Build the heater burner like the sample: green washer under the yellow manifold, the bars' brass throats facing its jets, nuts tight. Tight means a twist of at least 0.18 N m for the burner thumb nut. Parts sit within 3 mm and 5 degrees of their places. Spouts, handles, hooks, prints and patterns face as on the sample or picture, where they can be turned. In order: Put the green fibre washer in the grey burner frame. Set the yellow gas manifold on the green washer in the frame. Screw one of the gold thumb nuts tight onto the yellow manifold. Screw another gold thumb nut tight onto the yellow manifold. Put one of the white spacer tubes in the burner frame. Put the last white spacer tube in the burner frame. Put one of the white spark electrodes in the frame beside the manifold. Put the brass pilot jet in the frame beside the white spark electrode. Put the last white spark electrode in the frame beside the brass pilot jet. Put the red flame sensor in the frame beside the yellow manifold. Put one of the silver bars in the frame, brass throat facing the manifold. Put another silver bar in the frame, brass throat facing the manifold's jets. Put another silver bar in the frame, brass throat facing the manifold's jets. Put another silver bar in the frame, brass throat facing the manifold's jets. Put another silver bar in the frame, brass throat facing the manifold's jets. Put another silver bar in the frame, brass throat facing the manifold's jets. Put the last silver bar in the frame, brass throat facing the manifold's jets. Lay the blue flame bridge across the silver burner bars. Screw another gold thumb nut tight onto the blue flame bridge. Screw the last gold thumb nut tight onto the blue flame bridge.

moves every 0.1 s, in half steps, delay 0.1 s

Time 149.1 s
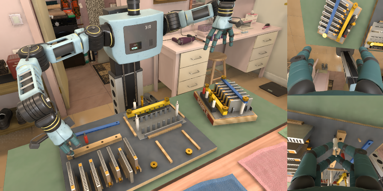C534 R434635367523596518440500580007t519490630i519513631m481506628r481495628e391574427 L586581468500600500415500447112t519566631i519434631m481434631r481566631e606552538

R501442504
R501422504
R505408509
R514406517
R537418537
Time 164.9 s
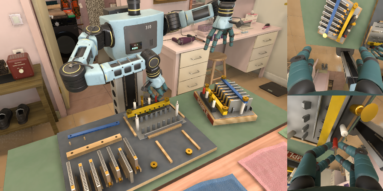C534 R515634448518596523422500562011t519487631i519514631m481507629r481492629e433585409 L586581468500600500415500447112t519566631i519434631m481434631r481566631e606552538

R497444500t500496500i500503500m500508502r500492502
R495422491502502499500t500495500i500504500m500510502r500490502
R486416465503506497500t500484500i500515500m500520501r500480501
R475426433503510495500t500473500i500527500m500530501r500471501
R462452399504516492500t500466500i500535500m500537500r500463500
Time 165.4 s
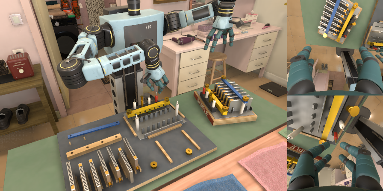C534 R514620444520595523423501564037t519473631i519526631m481525631r481475631e429579408 L586581469500600500415500447112t519566631i519434631m481434631r481566631e606552538

R453476372505518491500t500469500i500535500m500536500r500464500
R446494358505522491500
R443500352505522491500t500489499
R445502350504522489500
R446502352505522488500
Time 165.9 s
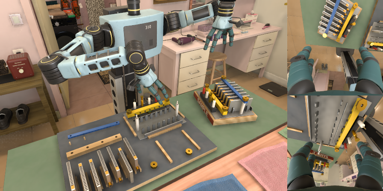C534 R504615415530592524433502574112t519436631i519564631m481565632r481435631e412578413 L586581468500600500415500447112t519566631i519434631m481434631r481566631e606552538

R446502352505522488500
R445502350507524489500
R445502350507522489500
R445502350507522489500
R445504353507522489500
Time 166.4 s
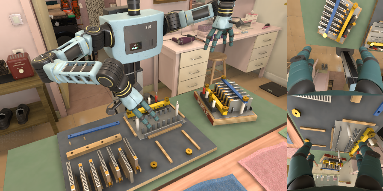C534 R494615382542588524446503584112t519435631i519565631m481565631r481435631e410578414 L586581468500600500415500447112t519566631i519434631m481434631r481566631e606552538

R448506358508522491500
R454520377508520491500
R466534403505514493500
R480544441502510496500
R490540472
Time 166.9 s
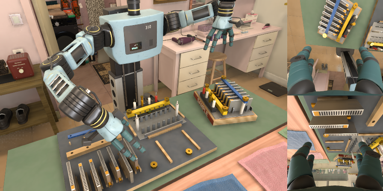C534 R485618356551583524458500591112t519435631i519565631m481565631r481435631e420579410 L586581468500600500415500447112t519566631i519434631m481434631r481566631e606552538

R498528494
hold
hold
hold
hold
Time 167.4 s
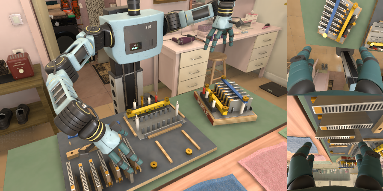C534 R484624352552583522460500592112t519435631i519565631m481565631r481435631e422580410 L586581468500600500415500447112t519566631i519434631m481434631r481566631e606552538

hold
hold
R501496504
hold
hold
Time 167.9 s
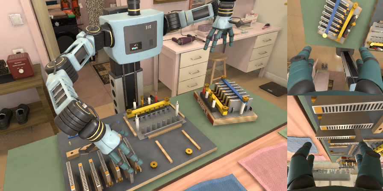C534 R484623352552583522460500592112t519435631i519565631m481565631r481435631e422580410 L586581468500600500415500447112t519566631i519434631m481434631r481566631e606552538

hold
R500500503
R500506503500496500500
R501514504500492500500
R501524504500492500500
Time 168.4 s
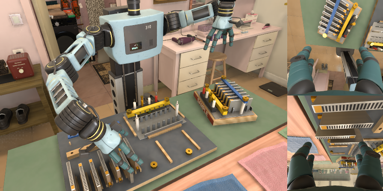C534 R484624352552583523459501591112t519435631i519565631m481565631r481435631e423581409 L586581468500600500415500447112t519566631i519434631m481434631r481566631e606552538

R501532504
R498530504
R498522504t500505500i500495500m500495500r500505500
R498512504m500490500
R500506503t500505500i500495500m500496500
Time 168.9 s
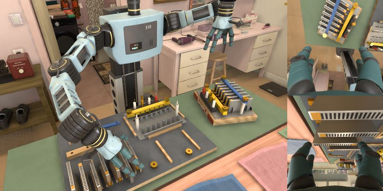C534 R484630353551583525456500590109t519438631i519563631m481563632r481437631e424583409 L586581468500600500415500447112t519566631i519434631m481434631r481566631e606552538

Rt500499500i500498500m500497500r500504500
Ri500501500m500497499r500504499
Rr500504499
Rt500511502i500485503m500489502r500511502
Rt500521503i500470504m500476503r500525504
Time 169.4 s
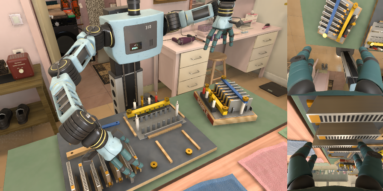C534 R484631353551583524456500590109t519437631i519562631m481556631r481443631e425583409 L586581468500600500415500447112t519566631i519434631m481434631r481566631e606552538

Rt500528502i500459501m500465500r500535501
R498496504i500459501m500471499r500529499
R500492503t500523502i500462502m500485499r500516499
R500480503t500515502i500472503m500506501r500495501
R500466503t500510502i500480503m500517502r500483502
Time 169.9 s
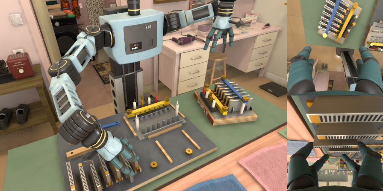C534 R484630353551583525456500590102t519442631i519560631m481523633r481477633e425583409 L586581468500600500415500447112t519566631i519434631m481434631r481566631e606552538

R498442504t500507502i500485503m500521501r500478501
R498422504t500505501i500489502m500519499r500480499
R500406506t500504501i500492501m500515498r500485498
R506404510t500509502i500485503m500503500r500497500
R520416530t500517503i500473503m500487501r500514501e492468496
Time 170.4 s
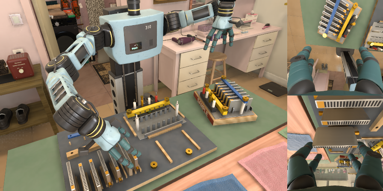C534 R484618353551583524456501590104t519440631i519560631m481546633r481453634e423578409 L586581468500600500415500447112t519566631i519434631m481434631r481566631e606552538

R538434554t500525502i500462501m500473499r500527499
R557464583t500526502i500461501m500475498r500526498
R573492606i500461500r500516497
R583512621t500518502i500471502m500503500r500496500
R587522625502498499500t500513502i500478502m500515501r500484501
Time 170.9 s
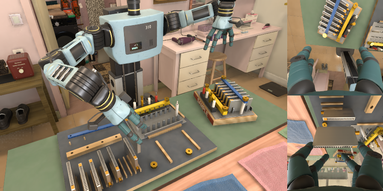C534 R492606365551583524457501590101t519442631i519560631m481523633r481477633e417575410 L586581468500600500415500447112t519566631i519434631m481434631r481566631e606552538

R588524627t500510502i500483503m500521501r500479501
R590524626t500507501i500487502m500519500r500481500
R588524627t500506501i500489502m500515499r500485499
R587522625t500505501i500491502m500511499r500489499
R587522625i500492502m500508499r500492499
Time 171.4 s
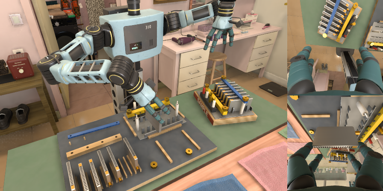C534 R513611394550583524456501590103t519441631i519561630m481546633r481453633e417579411 L586581468500600500415500447112t519566631i519434631m481434631r481566631e606552538

R586522624t500508502i500486503m500499500r500501500e548510486
R580522613t500512502i500480503m500492500r500509500
R570522598t500516503i500474503m500485501r500516501
R547526568
R525526539t500512502i500480503m500497500r500503500
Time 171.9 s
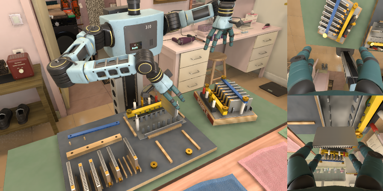C534 R528616417550583524456501590103t519441631i519560631m481543633r481457633e425581409 L586581468500600500415500447112t519566631i519434631m481434631r481566631e606552538

R507518518t500509502i500485503m500506500r500494500
Rt499507501i500488502m500510499r500489499
Rt499505501i500490502m500511499r500489499
R498500501t500505501i500492502m500509499r500490499
Rt500504501m500507499r500493499
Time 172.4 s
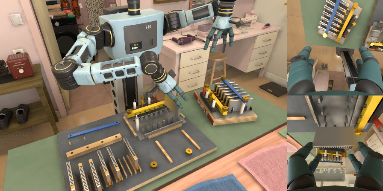C534 R532619422551583525456500590104t518441631i519561630m481547633r481453633e428583409 L586581468500600500415500447112t519566631i519434631m481434631r481566631e606552538

Rt500507502i500489503m500501500r500499500
Rt500511502i500482503m500493501r500507501
Rt500515502i500476503m500485501r500515501
R497498500t500517503i500473503m500484501r500516501
Rt500515502i500476503m500491500r500509500
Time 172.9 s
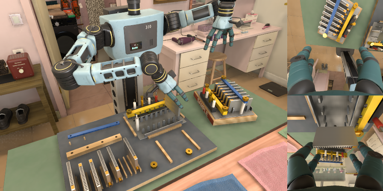C534 R532619422551583525456500590102t519442631i519560631m481542633r481457634e428583409 L586581468500600500415500447112t519566631i519434631m481434631r481566631e606552538

Rt500511502i500482503m500502500r500498500
Rt500508502i500486503m500509500r500491500
Rt500506501i500489502m500512499r500488499
Rt500505501i500491502m500511499r500489499
R498502501502500499500t500504501i500492502m500509499r500491499
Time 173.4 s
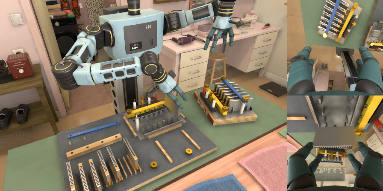C534 R532619422551583525456500590103t519441631i519561631m481543634r481456634e428583409 L586581468500600500415500447112t519566631i519434631m481434631r481566631e606552538

R498506501505500496500t500507502i500488503m500501500r500499500
R499510498t500510502i500483503m500494500r500506500
R497514500502500496500t500515503i499476503m500486501r500514501
R497518500t500518502i499472502m500483500r500517500
R497518503t500516502i499476502m500490500r500510500
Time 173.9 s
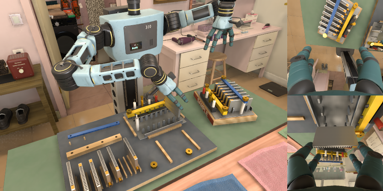C534 R532621421552581526456499590103t519441631i519560631m481544633r481455633e427584409 L586581468500600500415500447112t519566631i519434631m481434631r481566631e606552538

R498522501t500512502i499482503m500501500r500499500
R498530501t500508502i499486503m500510500r500490500
R498534501t500506502i499488503m500513500r500487500
R498532501t500505501i499490502m500512499r500488499
R497522503t500504501i499492502m500509499r500491499
